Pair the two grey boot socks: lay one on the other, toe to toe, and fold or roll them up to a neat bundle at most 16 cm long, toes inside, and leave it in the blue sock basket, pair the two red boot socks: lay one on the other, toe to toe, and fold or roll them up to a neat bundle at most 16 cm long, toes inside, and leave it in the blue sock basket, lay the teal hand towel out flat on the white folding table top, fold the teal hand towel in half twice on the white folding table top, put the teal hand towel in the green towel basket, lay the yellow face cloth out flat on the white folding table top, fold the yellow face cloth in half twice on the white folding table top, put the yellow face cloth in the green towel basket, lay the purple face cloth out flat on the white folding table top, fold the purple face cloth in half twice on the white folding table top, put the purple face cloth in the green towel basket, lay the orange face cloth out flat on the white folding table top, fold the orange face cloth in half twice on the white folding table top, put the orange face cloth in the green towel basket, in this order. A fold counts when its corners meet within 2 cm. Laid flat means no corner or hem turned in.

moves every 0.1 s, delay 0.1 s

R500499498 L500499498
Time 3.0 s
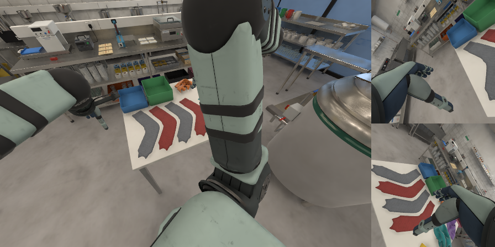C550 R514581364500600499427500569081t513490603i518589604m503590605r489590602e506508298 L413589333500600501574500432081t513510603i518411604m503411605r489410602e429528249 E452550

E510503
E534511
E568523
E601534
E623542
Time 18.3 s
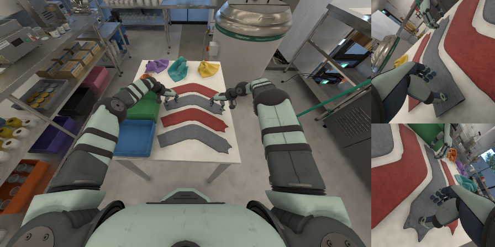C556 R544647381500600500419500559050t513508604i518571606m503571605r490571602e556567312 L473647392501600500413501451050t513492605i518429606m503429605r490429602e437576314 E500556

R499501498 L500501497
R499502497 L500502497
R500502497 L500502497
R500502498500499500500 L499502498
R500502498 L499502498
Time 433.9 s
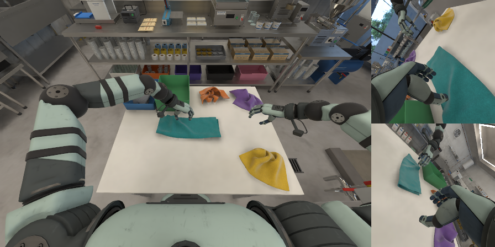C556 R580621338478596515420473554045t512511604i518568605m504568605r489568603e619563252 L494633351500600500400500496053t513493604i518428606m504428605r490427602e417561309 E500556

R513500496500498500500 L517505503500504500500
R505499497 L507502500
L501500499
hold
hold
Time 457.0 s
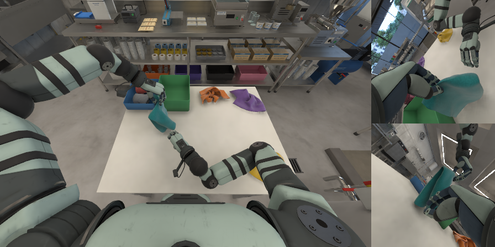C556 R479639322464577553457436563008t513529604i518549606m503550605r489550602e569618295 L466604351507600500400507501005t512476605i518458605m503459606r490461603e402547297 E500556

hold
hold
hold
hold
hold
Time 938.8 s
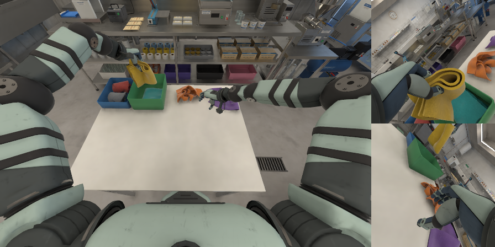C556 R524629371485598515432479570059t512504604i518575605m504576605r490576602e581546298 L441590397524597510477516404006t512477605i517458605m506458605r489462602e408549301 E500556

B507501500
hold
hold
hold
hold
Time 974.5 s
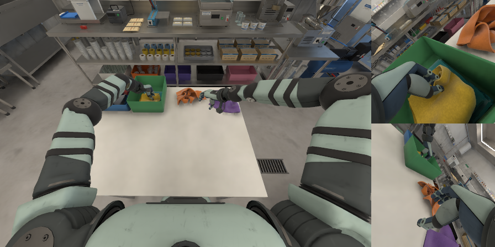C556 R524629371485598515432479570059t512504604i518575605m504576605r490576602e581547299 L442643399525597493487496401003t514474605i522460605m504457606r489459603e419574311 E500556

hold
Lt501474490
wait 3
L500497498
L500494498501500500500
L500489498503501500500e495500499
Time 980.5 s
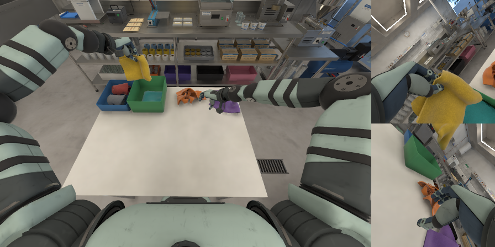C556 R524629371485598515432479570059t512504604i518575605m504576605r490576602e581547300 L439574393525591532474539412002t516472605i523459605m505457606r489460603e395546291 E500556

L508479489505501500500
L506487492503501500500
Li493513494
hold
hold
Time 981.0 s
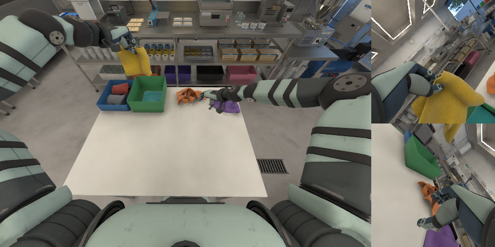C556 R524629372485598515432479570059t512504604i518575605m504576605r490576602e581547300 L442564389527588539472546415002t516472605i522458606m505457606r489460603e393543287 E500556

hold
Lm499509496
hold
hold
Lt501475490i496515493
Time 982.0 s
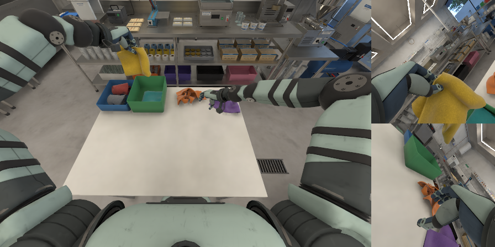C556 R524629372485598515432479570059t512504604i518575605m504576605r490576602e581547300 L442565389527588539472545415002t514472605i519457606m503458606r489460603e393544287 E500556

hold
hold
hold
hold
hold
hold
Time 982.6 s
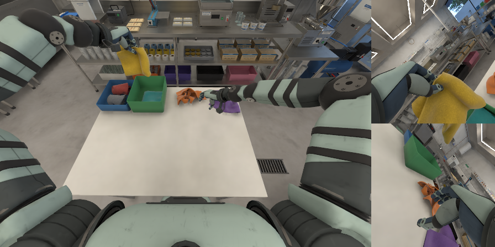C556 R524629372485598515432479570059t512504604i518575605m504576605r490576602e581547300 L442565389527588539472545415002t514472605i519457606m503458606r489460603e393544287 E500556

hold
B496500500
B487499500
B475498500
L501495493 B463497500
B452497499
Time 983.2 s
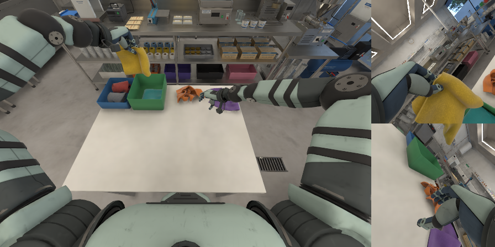C556 R524630370485598515432479570059t512504604i518575605m504576605r490576602e581546299 L442565388527588538472545415002t514472605i519457606m503458606r489460603e393543287 E500556

B443496499
B437496499
B435495500
B434495499
B438496499
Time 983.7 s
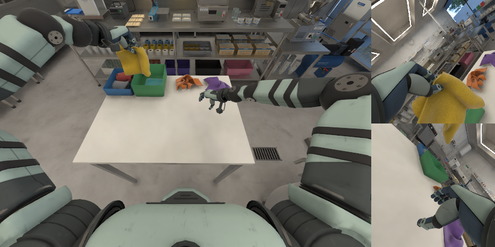C556 R524629371485598515432479570059t512504604i518575605m504576605r490576602e581547303 L442564388527588539472546415002t514472605i519457606m503458606r489460603e392543290 E500556

B442496499
B449496500
B459497500
B471498500
B484499499
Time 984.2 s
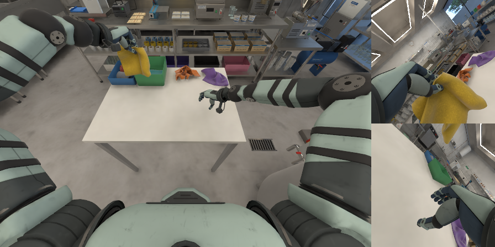C556 R524629372485598516432479570059t512504604i518575605m504576605r490576602e581547303 L443564389527588539472546416002t514472605i519457606m503458606r489460603e393544290 E500556

hold
hold
hold
hold
hold
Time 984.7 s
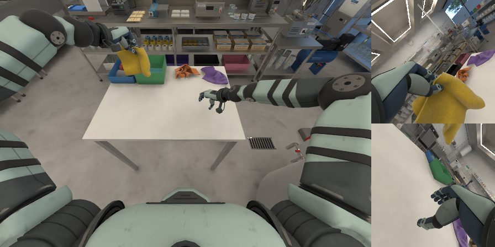C556 R524630371485598515432479570059t512504604i518575605m504576605r490576602e581547299 L442565389527588538472545415002t514472605i519457606m503458606r489460603e393543286 E500556

hold
hold
hold
hold
hold
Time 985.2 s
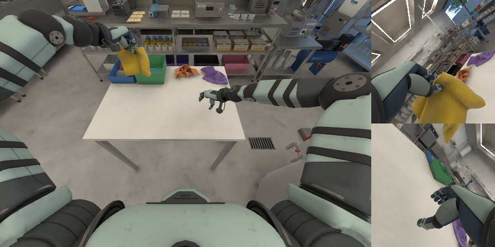C556 R524629372485598515432479570059t512504604i518575605m504576605r490576602e581547300 L442564389527588538472545415002t514472605i519457606m503458606r489460603e393543287 E500556

hold
hold
hold
hold
hold
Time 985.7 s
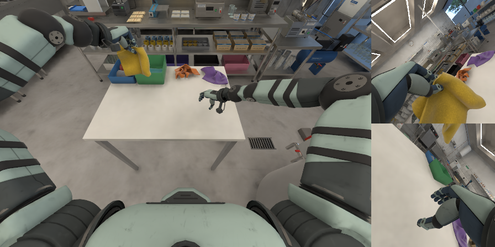C556 R524629372485598515432479570059t512504604i518575605m504576605r490576602e581547300 L442564389527588539472546415002t514472605i519457606m503458606r489460603e393543287 E500556

L505501498
L511504496500500501500
L522508494500500502500
L530511493500499503500
L538514491500499504500
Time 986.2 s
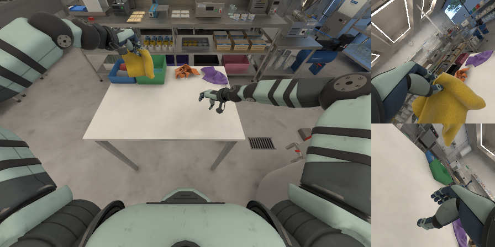C556 R524629372485598515432479570059t512504604i518575605m504576605r490576602e581547300 L449567387526589539472545415002t514472605i519457606m503458606r489460603e394543288 E500556

L541515490501500505500
L542515490501500504500
L541515490500499504500
L538515491500499504500e522500516
L533513492501500504500e521501515
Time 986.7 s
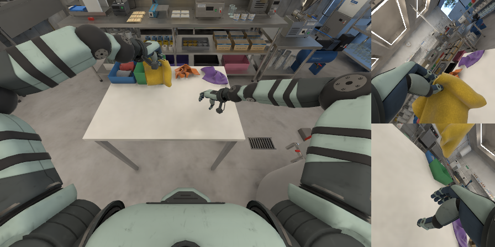C556 R524629372485598515432479570059t512504604i518575605m504576605r490576602e581547300 L470575383518590539469543415002t514472605i519457606m503458606r489460603e402540293 E500556

L525510493
L515505495500500501500
L506502497
L502500498
hold
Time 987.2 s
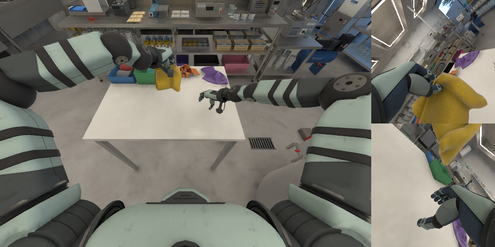C556 R524629371485598515432479570059t512504604i518575605m504576605r490576602e581547300 L479579381515591540468542415002t514472605i519457606m503458606r489460603e409540298 E500556

hold
hold
hold
L499499500
hold
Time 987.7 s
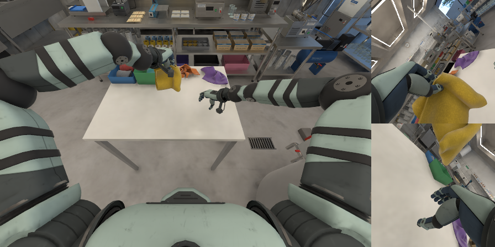C556 R524629372485598515432479570059t512504604i518575605m504576605r490576602e581547300 L479579381515591540468542415002t514472605i519457606m503458606r489460603e409540298 E500556

hold
hold
hold
hold
hold
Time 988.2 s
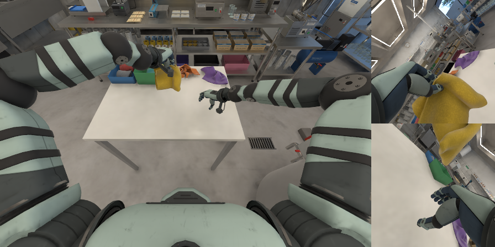C556 R524629372485598515432479570059t512504604i518575605m504576605r490576602e581547300 L479579381515591540468542415002t514472605i519457606m503458606r489460603e409540298 E500556

hold
hold
R501497499t500501500i500499500m500499500 L500499498500502501500
R501494498501499501500t500505500i500496500m500496500r500496500 L501499498499504501500
R502489498502497503500t500508500i500493500m500492500r500493500 L501500497498507501500
R504485498503496504500t500511500i500490500m500490500r500490500 L502501496497510502500
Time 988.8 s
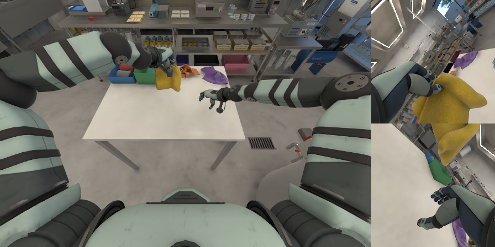C556 R524628371485598516432478570057t512505604i518574605m504575605r490576602e582546299 L479579381516591539465542416002t514472605i519457606m503458606r489460603e409540298 E500556

R505482498504495504500t500502500i500499500m500499500r500493500 L503502495496513503500
R504480497504495505500t501509500i500495500m500498500r500494500 L504502495496515503500
R504480497505495505500t501500500i500498500m500498500r500499500 L504502495496516503500
R504480498505495505500t500503500i500495500m500495500r500497500 L503501495496516503500
R503482498504494505500t500503500m500498500 L504501495496515503500
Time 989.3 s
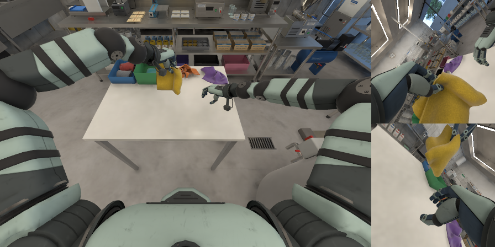C556 R526619371475595521428468562039t513515605i518566605m504567605r490565602e588545295 L481581379519594528444534424002t515472605i519457606m503458606r490461603e408541298 E500556

R502483498504495506500t500512498i500493499m500497499 L503501496496515503500
R502485499501498506500t500501500i500499500m500499500 L502501497496514503500
R501486499498500507500t500497500i500501500 L502501497497512502500
R500487499495503509500 L502501496498510502500
R500488499492506511500 L501501496499508502500
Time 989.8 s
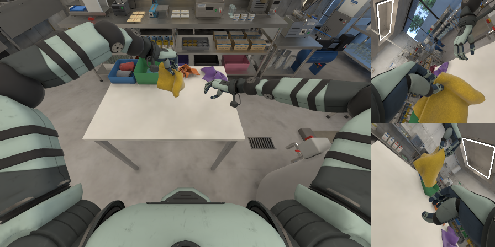C556 R526611371464591522429458556031t513519604i518562605m504564605r490563602e592546292 L483582377520597517425526440001t516472605i519457606m503459606r490461603e411541300 E500556

R500488500490508511500 L501500496499508502500
R500488500489508511500 L501501496499508501500
R499489500490508511500 L501501496499507501500
R499489500490508511500 L501501496499507502500
R498489500490507510500 L502500497500507502500
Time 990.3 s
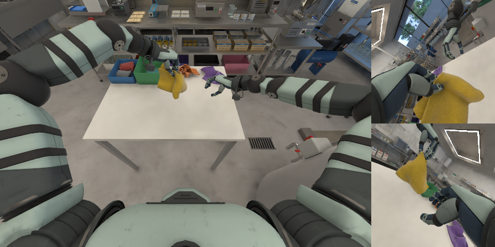C556 R526605371449585513446456572035t513516604i518563605m504564605r490563602e595548290 L483583376519597512416523451001t516472605i519457606m503459606r490462603e414541301 E500556

R498489500490507511500 L502500497500508502500
R498490500490508511500 L501501497499508501500
R498491500490508511500 L501501496499507501500
R497492500491508510500 L500501496499507502500
R497492501491508510500 L500500497499507502500
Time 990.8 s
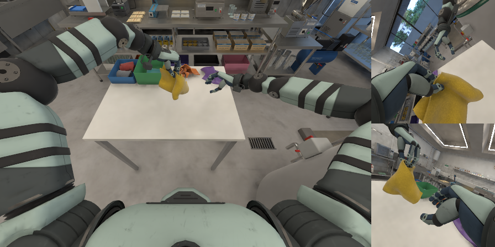C556 R525599372434575507466462586035t513516604i518563605m504564605r490563602e597550289 L484583375518598509409520462001t516472605i519457606m503459606r490462603e418540302 E500556

R496493501490507511500 L501500497499508502500
R495494501490507511500 L500501498499508501500
R495495501490508510500 L500501498499507501500
R495495500490508510500 L500500498500507502500
R495496500491507510500 L500499498500507502500
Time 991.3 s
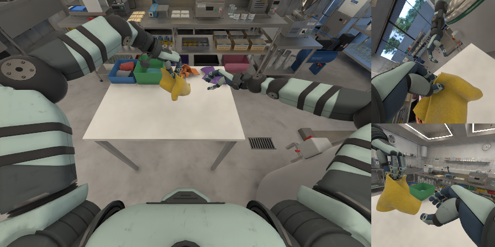C556 R523596373421561505485473595035t513516604i518563605m504564605r490563602e598552288 L485584374516599505405516475001t517472605i519457606m503460606r490462603e422540303 E500556

R495497500493506509500 L500499498500506501500
R496499500495504506500 L500500498499504501500
R497499500497502503500
L499500498500501500500
hold
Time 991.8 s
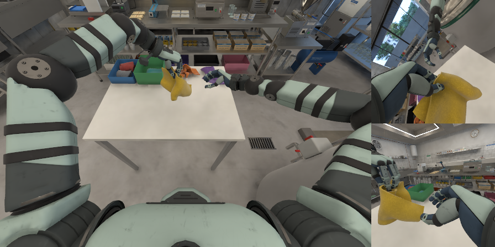C556 R521595373414551506497484599035t513516604i518563605m504564605r490563602e599553289 L485584374513599503402514483001t517472605i519457606m503460606r490462603e427540304 E500556

R499499498500500500500 L499499498
hold
hold
hold
hold
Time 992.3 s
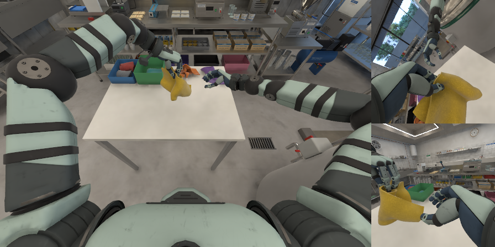C556 R520595373414551506497484599035t513516604i518563605m504564605r490563602e599553289 L485584374514599503402514484000t517472605i519457606m503460606r490462603e427540305 E500556

hold
hold
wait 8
R498500500498500500500
R497502501496500499500 L499499497
R494504503493500498500 L499499495
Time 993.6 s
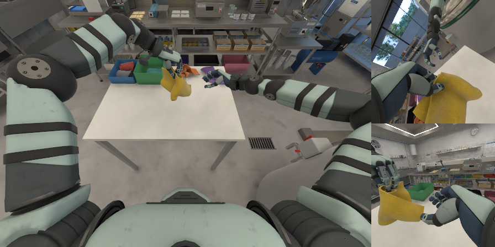C556 R520595374414551505497486599035t513516604i518563605m504564605r490563602e598553289 L485584374514599503402514484000t517472605i519457606m503460606r490462603e426540305 E500556

R491505505490500497500 L499499493
R489507507487500496500 L499500492
R488509508485500495500 L498500492
R488510509484500495500 L499499492
R488510509484500495500 L499499491
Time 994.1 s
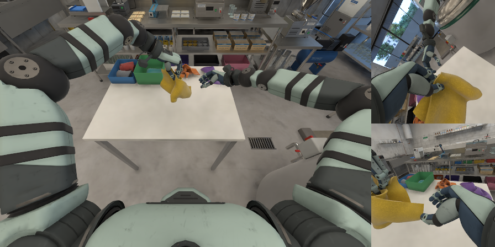C556 R516599377417556493497508600035t513516604i518563605m504564605r490563602e591550295 L485584371514599503402514484000t517472605i519457606m503460606r490462602e424539303 E500556

R489510509484500496500 L499499491
R489510508484500496500 L500499491
R489509507486500496500 L500499492
R490507506488500496500 L499500493
R494504504492500497500 L499499494
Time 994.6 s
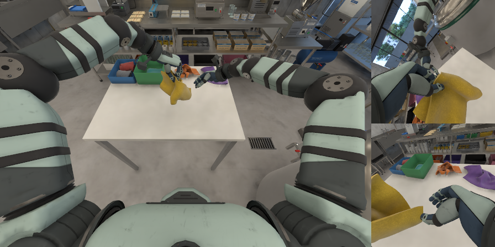C556 R510605382421557476498536593035t513516604i518563605m504564605r490563602e577550303 L485584367514599503402514484000t517472605i519457606m503460606r490462603e420538301 E500556

R496502502495500498500 L500499496
hold
hold
hold
hold
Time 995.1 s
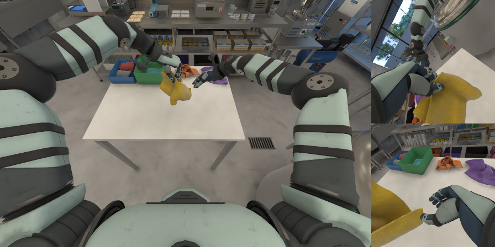C556 R509606383422557472499543590035t513516604i518563605m504564605r490563602e571551306 L485584366514599503402514484000t517472605i519457606m503460606r490462603e419538301 E500556

hold
hold
hold
hold
R500500498
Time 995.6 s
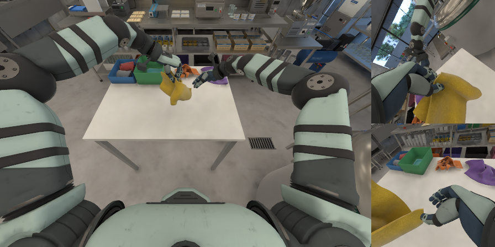C556 R509606383422557473499542591035t513516604i518563605m504564605r490563602e571551306 L485584366514599503402514484000t517472605i519457606m503460606r490462602e419538301 E500556

hold
hold
R499500498
R497501498
R494504496
R491506495
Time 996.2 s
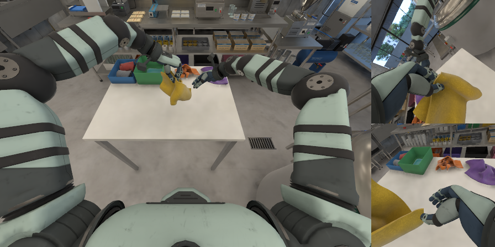C556 R508607383422557473499542591035t513516604i518563605m504564605r490563602e571551306 L485584366514599503402514484000t517472605i519457606m503460606r490462602e419538301 E500556

R489506494
R488507494
R488508494
R489508494
R490507495
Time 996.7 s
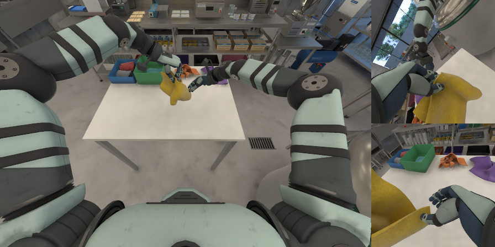C556 R502611380422557472499542591035t513516604i518563605m504564605r490563602e569552307 L485584366514599503402514484000t517472605i519457606m503460606r490462602e419538301 E500556

R491506495
R493504496
R496502497
R498501497
hold
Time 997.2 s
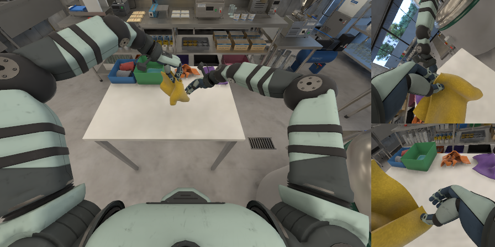C556 R499614379422557473499542591035t513516604i518563605m504564605r490563602e568553307 L485584366514599503402514484000t517472605i519457606m503460606r490462602e419538301 E500556

R500499499
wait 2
Rt500501500i500498500m500498500r500498500
Rt500505500i500495500m500495500r500494500
hold
Ri500495500m500495500r500494500
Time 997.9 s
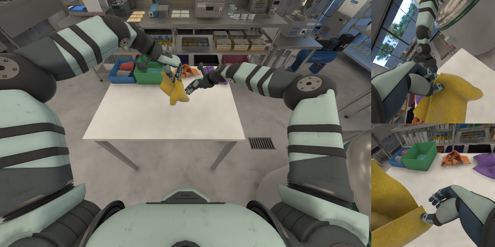C556 R499614379422557473499542591030t513518604i518560605m504561605r490560603e568553307 L485584366514599503402514484000t517472605i519457606m503460606r490462603e419538301 E500556

Rt500504500i500495500m500495500r500494500
Rt500504500i500495500m500495500r500494500
Ri500495500m500495500r500494500
Rt500504500i500495500m500495500r500494500
Rt500504500i500495500m500495500r500494500
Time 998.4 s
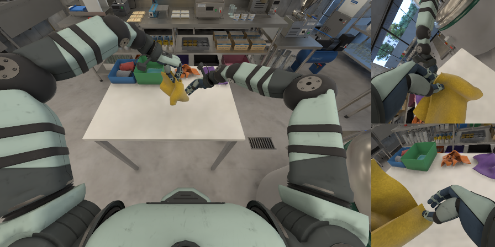C556 R499614379422557473499542591017t513523604i518553605m504553605r490551603e568553307 L485584366514599503402514484000t517472605i519457606m503460606r490462603e419538301 E500556

Rt499504500i500495500m500495500r500494499
Rt499504500i500495500m500495500r500494499
Rt500504500i500494500m500495500r500494500
Rt500505500i500494500m500495500
Rt500505500i500494499m500495500r500495500
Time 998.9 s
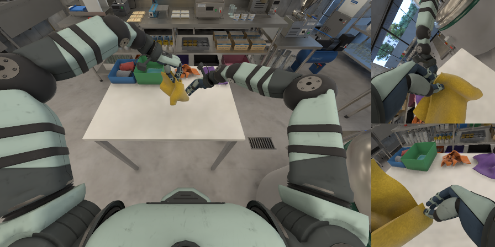C556 R499614379422557473499542591004t513529604i518545606m504546605r490542602e568553307 L485584366514599503402514484000t517472605i519457606m503460606r490462603e419538301 E500556

Rt500505500i500494498m500495500
Rt500505500m500495500
Rt500506500i500497499m500495500
Rt500507499
Rt500508499
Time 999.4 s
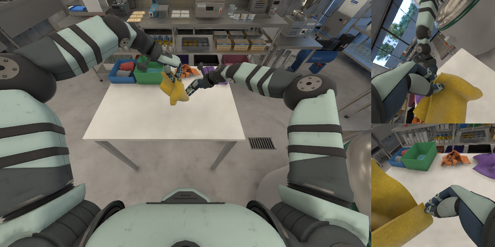C556 R499614379422557473499542591000t512533605i518541605m504540606r490538602e568553307 L485584366514599503402514484000t517472605i519457606m503460606r490462602e419538301 E500556

Rt501508497i499498499m500497498
Rt501514495i499494498m500495497
Rt502521492i498489495m501493496
Rt502521492i498488495
hold
